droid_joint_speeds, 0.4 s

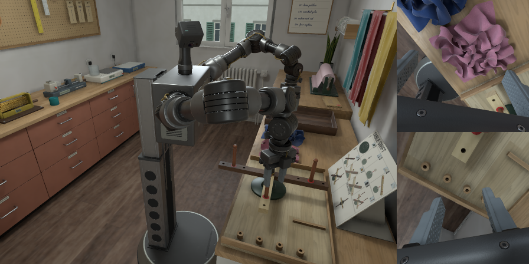R joints 129 48 -125 119 -74 20 30, 453 -351 250, 0 0 -100, 80 60 0, 50. L joints 126 36 -129 94 -72 27 0, 551 349 272, 0 0 -100, 61 -79 0, 110. Torso joints 738. Base. Camera 353 -1089 789, -19 87 -45, 98 22 0

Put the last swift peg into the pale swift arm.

done
